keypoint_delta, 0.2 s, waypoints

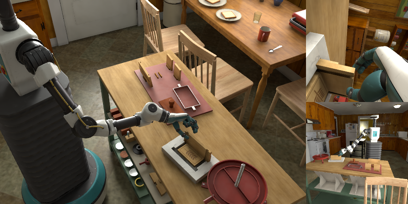R 185 1136 963, 60 51 -62, 76 -10 65, 37, tips 15 21 124, 23 73 125, 7 73 125, -10 41 62, -22 40 55. Base. Camera 1244, 0 69 72, 100 -1 0

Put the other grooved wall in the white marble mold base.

R501459500494503497502501503t500500500i500500500m500501500r500500503l501499502 B500500500
